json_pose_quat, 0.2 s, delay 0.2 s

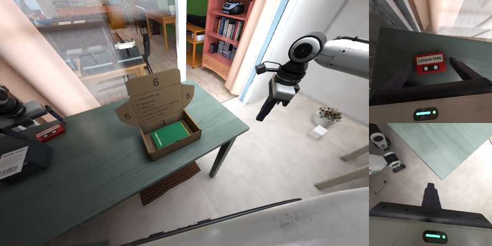R 427 -397 931, 0 0 -100, 82 -57 0, 0. L 639 552 836, 27 20 -94, 58 -82 0, 128. Base. Head -12 49. Camera 147 -16 1299, 65 -14 -75, -21 -98 0
{"right": {"position": [0.427, -0.397, 0.931], "rotation": [0.001, 0.887, 0.462, 0.000], "gripper": 0.000}, "left": {"position": [0.639, 0.552, 0.836], "rotation": [0.055, -0.939, -0.299, -0.163], "gripper": 0.128}, "base": [0.000, 0.000, 0.000], "head": [-0.209, 0.849]}

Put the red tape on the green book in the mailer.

{"left": {"position": [0.639, 0.552, 0.818], "rotation": [0.054, -0.939, -0.299, -0.164]}, "head": [-0.211, 0.849]}
